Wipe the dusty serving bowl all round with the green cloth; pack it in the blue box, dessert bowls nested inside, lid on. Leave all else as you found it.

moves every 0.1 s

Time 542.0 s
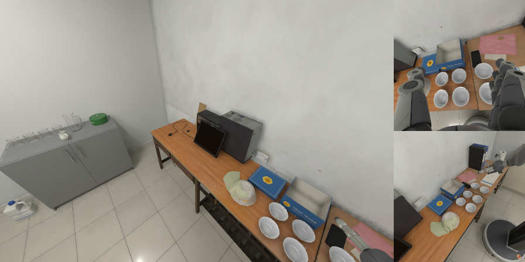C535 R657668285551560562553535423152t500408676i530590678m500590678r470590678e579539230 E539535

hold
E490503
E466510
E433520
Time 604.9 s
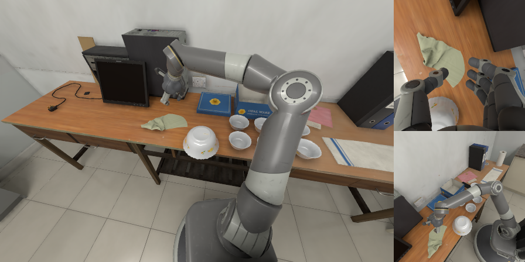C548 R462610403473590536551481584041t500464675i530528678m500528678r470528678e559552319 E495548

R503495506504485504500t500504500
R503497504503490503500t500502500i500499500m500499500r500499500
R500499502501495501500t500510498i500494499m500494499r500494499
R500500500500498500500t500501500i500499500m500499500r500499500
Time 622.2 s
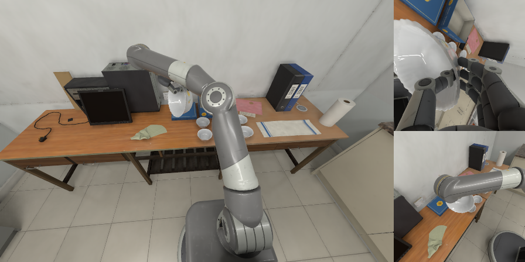C548 R479603422560571538559429539000t500488674i530504676m500509677r470505676e516568336 E495548

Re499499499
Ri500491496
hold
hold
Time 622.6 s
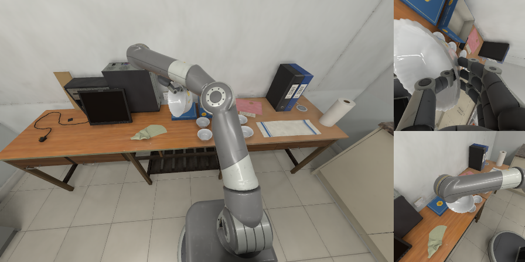C548 R479603422560571538559429538000t500488674i530504676m500509677r470505676e515567335 E495548

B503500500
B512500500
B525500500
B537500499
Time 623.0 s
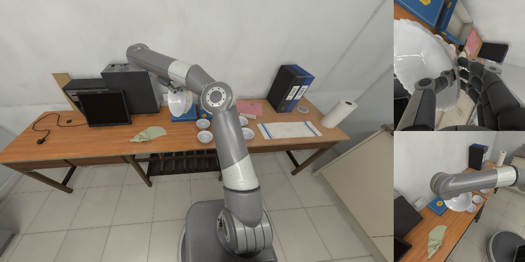C548 R479602422560571538559429538000t500488674i530504676m500509677r470505676e516567334 E495548

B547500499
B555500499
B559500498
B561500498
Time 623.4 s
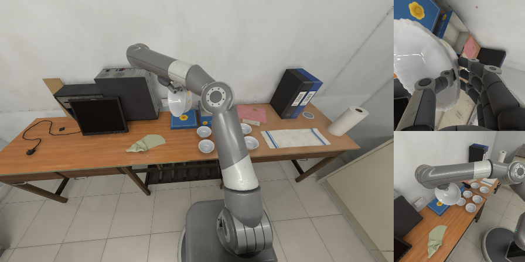C548 R479603422560571538559429538000t500488674i530504676m500509677r470505676e516567332 E495548

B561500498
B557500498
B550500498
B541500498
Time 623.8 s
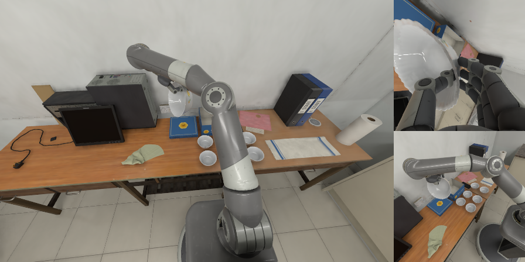C548 R479603422560571538559429538000t500488674i530504676m500509677r470505676e516568333 E495548

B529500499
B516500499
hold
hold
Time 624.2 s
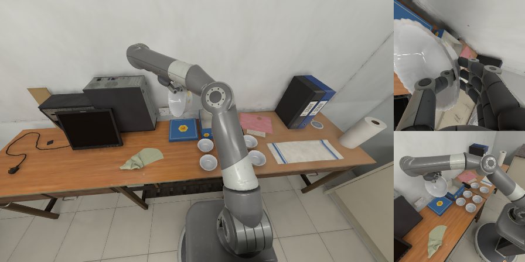C548 R479603422560571538559429538000t500488674i530504676m500509677r470505676e515568336 E495548

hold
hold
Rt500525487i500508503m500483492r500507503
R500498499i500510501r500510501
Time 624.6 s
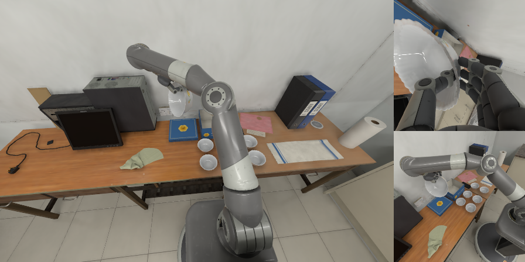C548 R479603422560571538559429538000t500489674i530507678m500510677r470508677e515567335 E495548

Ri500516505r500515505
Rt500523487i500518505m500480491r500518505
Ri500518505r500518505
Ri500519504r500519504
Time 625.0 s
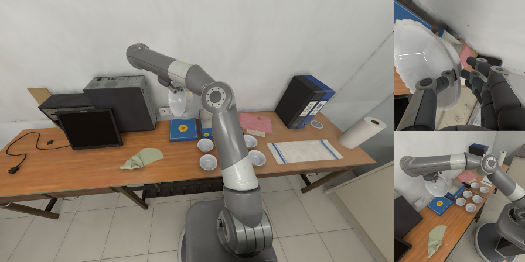C548 R479603422560571538559429538000t500490674i530527683m500511677r470528682e515567335 E495548

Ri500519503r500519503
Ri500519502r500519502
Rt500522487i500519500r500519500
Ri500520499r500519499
